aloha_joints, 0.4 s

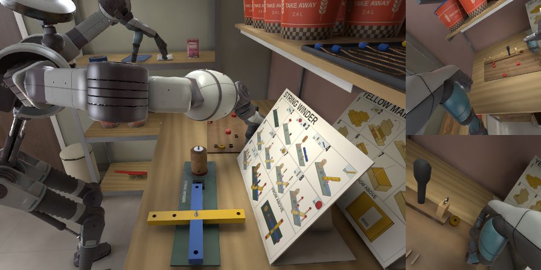R joints -41 115 56 99 59 -56 73, 802 -478 907, 1 1 -100, 90 -43 0, 21, tips 24 29 133, 25 87 135, 8 54 92. L joints 148 38 -81 134 87 -97 96, 508 15 1203, 0 0 -100, -100 0 0, 119, tips 21 14 152, 30 -130 154, 6 -130 154. Torso joints 398. Camera 270 -1134 1406, 35 81 -47, 91 -41 -2
[2.576, 0.658, -1.422, 2.345, 1.510, -1.696, 1.674, 1.00, 0.021, 0.014, 0.152, 0.030, -0.130, 0.154, 0.006, -0.130, 0.154, -0.712, 2.010, 0.982, 1.719, 1.027, -0.971, 1.269, 0.18, 0.024, 0.029, 0.133, 0.025, 0.087, 0.135, 0.008, 0.054, 0.092, 0.398]

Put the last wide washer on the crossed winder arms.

[2.576, 0.658, -1.422, 2.345, 1.510, -1.696, 1.674, 1.00, 0.021, 0.014, 0.152, 0.030, -0.130, 0.154, 0.006, -0.130, 0.154, -0.712, 2.011, 0.982, 1.718, 1.028, -0.970, 1.268, 0.11, 0.024, 0.034, 0.133, 0.026, 0.081, 0.135, 0.009, 0.054, 0.092, 0.398]
